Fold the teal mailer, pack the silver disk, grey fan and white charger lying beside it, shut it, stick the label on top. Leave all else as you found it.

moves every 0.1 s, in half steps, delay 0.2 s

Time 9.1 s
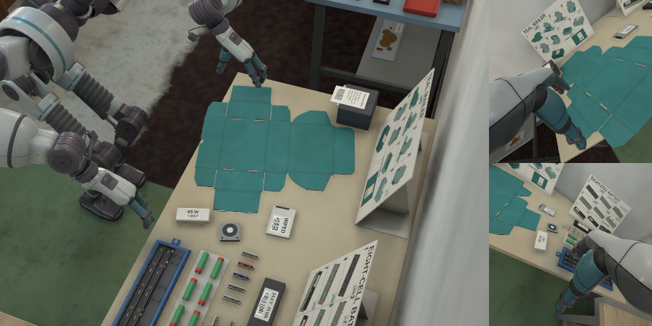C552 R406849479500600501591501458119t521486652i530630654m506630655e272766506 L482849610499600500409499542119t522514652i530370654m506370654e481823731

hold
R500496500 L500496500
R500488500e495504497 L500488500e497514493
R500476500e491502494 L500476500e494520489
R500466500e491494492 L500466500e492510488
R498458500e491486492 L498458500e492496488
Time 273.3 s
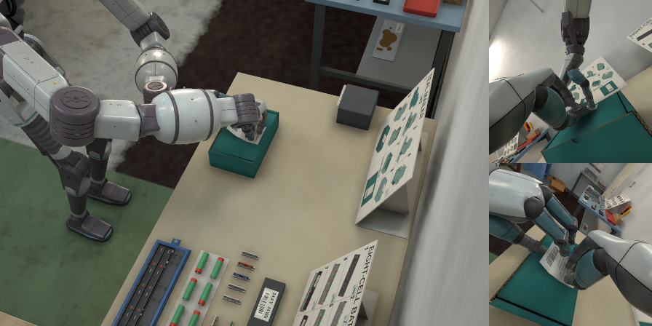C552 R493859558500600500537500593011t521542653i530573654m506574655e387770496 L478852566579561493440579514027t522467653i530419655m505419654e398864685

Ri500502501
hold
hold
Rt501499500i500503500
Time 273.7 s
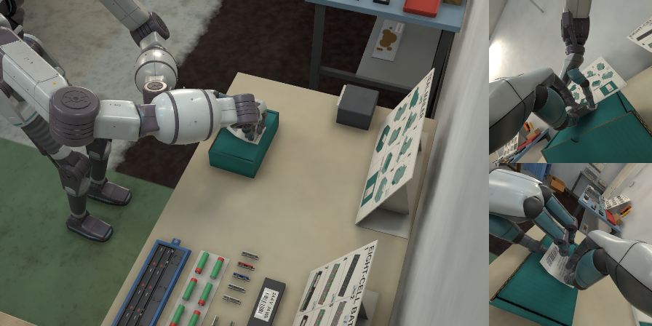C552 R493859558500600500537500593011t521542653i530573655m506574655e386770496 L478852566579561493440579514027t521467653i530419655m505419654e398864685

Lt500499500
hold
hold
Rt501498500 L493500503
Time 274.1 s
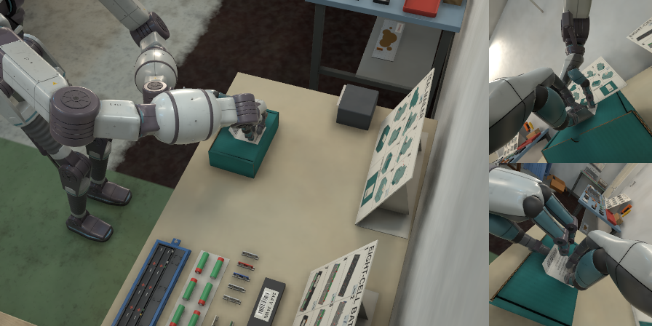C552 R493859558500600500537500593011t521542653i530575654m506574654e387770496 L478852566579561493440579514026t521466653i530419655m505419654e398864685

L487502505
L484502507
L484502507
Rt501504499i500498499m500499499 L478500508e494502511
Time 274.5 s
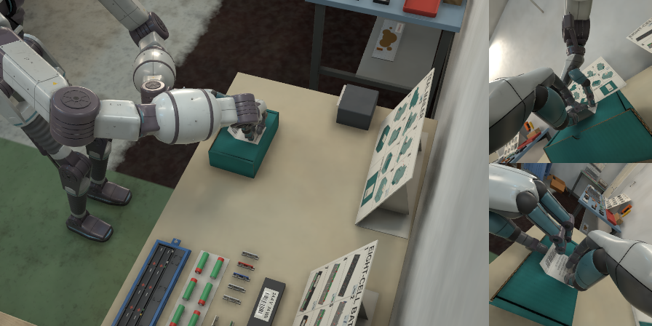C552 R493859558500600500537500593012t521542652i530574654m506574654e387770496 L475852566579561493440579514026t521466653i530419655m505419654e397865686

Rt501510498i500494499m500497499 L471498510e493502513
R498512500t502514496i500491497m500496498 L469496512
Rt502514496m500496499 L471498512
Rt501507498i500497499m500499500 L484498507
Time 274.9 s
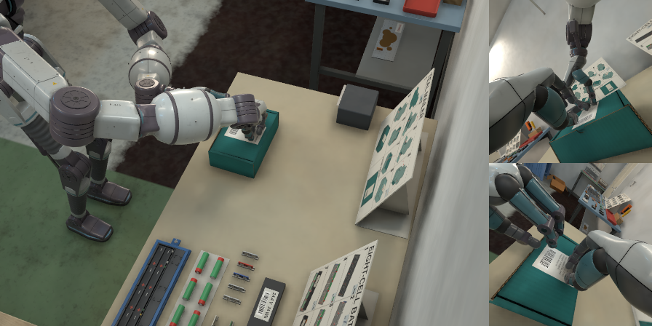C552 R493859557500600500537500593006t521545652i530571653m506572653e386770496 L470852569579561493440579514026t521466653i530419655m505419654e396865688

Rt500500501i500500501m500501501
Rt500498501i500501501m500503501 L500500500
Rt500497501i500503501
R500506500t499494501i500504501m500503501 L499498504t500501500i500498500m500498500
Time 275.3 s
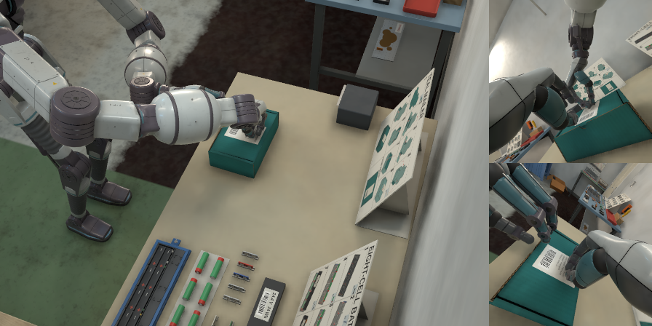C552 R493860558500600500537500593000t522552650i530567652m506569653e386771496 L467851570579561493440579514026t521466653i530419655m505419654e394866689

R500494498t499494502i500505501 L486488528t500505500i500495500m500494500
R498480500t499494502m500503501 L472476555t500508500i500491500m500491500e491498553
R485474505i500502501 L474468574t500510500i500490500m500490500e494492568
R471482512t500496501i500502501m500502501 L485462579t500511500i500489500m500490500e499488571
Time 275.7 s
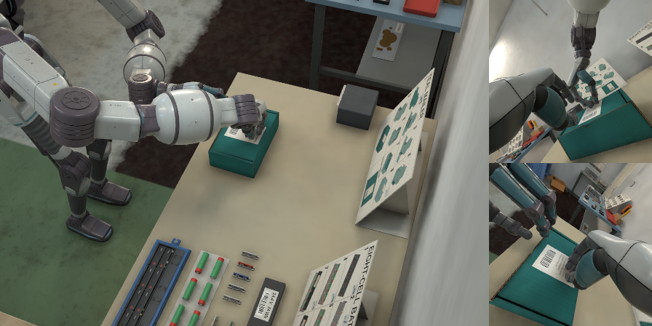C552 R493859558500600500537500593005t521547652i530571653m506572653e386770496 L465850574579561493440579514033t521469653i530416655m505415654e393867691

R462498516i500502501e481482482 L499466580t500511500i500489500m500489500e503484572
R462506514 L512466576t500512500i500489500m500489500e507478573
R476512509 L523466576t500511500i500489500m500489500e509472572
R489520506 L525468577t500511500i500489500m500489500e509470573
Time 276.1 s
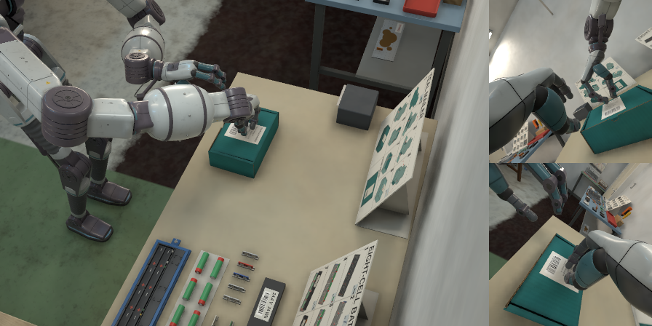C552 R486856560500600500537500593011t521543653i530574654m506574654e383767492 L463842591579561493440579514060t521482653i530401655m505401654e392864707

R498520502 L523466576t500508500e509466573
R500516500 L523464576e508462575
R500512500 L523466576e506458577
R498512500 L520470572e503458572
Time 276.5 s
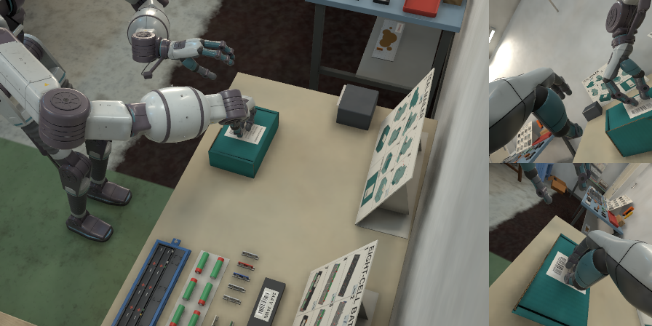C552 R484859561500600500537500593012t521542653i530574655m506574654e382767491 L468834607579561493440579514084t521494654i530389655m505389654e395857723

L513480546
hold
hold
R500510498
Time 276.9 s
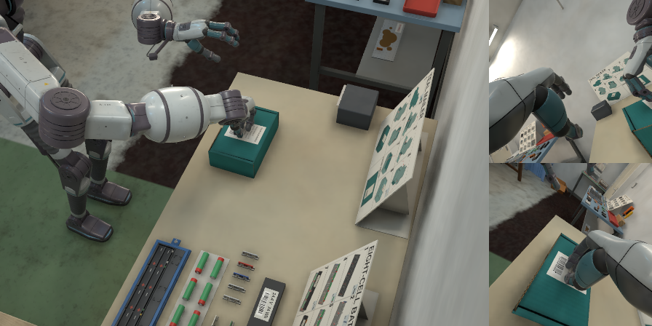C552 R484859561500600500537500593012t520542653i530574654m506574654e382767491 L471829619579561493440579514086t521495654i530389655m505389654e395849737

R500496500t502499501
R498482502
R487476505
R473480511t499500500
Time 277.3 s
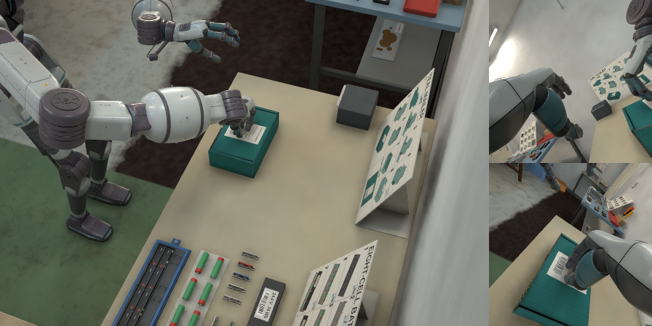C552 R484859561500600500537500593012t522541653i530574655m506575654e382767491 L471829619579561493440579514086t521495654i530389655m505389654e395849737

R462496514
R462504514e481488484
R474514509
R489518504
